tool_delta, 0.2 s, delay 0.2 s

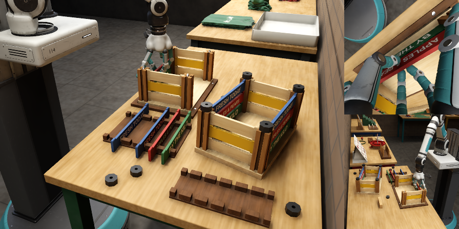R -50 466 1147, 1 100 3, 93 0 -37, 20, tips 0 -18 146, 109 -35 133, 11 15 147, -10 14 147, -112 -36 130. Base. Camera 558, 0 51 86, 100 0 0

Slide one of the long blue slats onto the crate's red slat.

R501500462500500500499t500500500i503499497m500501500r500500500l499500499 B500500500
